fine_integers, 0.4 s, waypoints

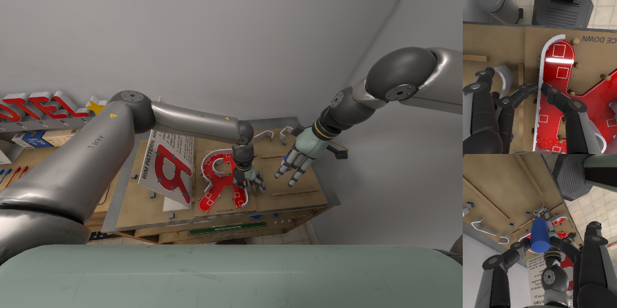R 409 -193 295, 8 23 -97, -92 40 2, 28, tips 0 -23 144, 23 84 143, 0 23 146, -23 77 145. L 413 -65 66, -13 -10 -99, -11 99 -9, 0, tips 0 10 145, 23 -80 145, 0 -8 146, -23 -79 145. Base. Head 0 55. Camera 128 -2 727, 57 0 -82, 0 -100 0
40852,-19320,29471,-16111,24600,2205,2835,0,-2331,14429,2303,8364,14331,0,2274,14642,-2303,7707,14483,41252,-6461,6641,1500,-30035,1471,41,0,1001,14469,2303,-7961,14468,0,-809,14646,-2303,-7881,14505,0,0,0,7,9605

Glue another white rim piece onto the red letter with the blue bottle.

40806,-19282,29510,-16111,24599,2200,1359,0,-1548,14182,2303,8840,13946,0,933,14153,-2303,7710,14478,41276,-6438,6263,1502,-30051,1483,0,0,335,14189,2303,-7948,14476,0,162,14253,-2303,-7870,14513,-3,18,3,10,9605
